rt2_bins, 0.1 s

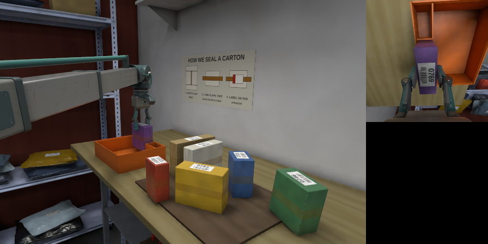R 779 585 980, -1 0 -100, -100 0 1, 42. Base. Camera 283 -345 1203, 60 77 -19, 79 -61 1

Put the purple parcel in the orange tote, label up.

0 128 128 124 128 128 128 154 128 128 128
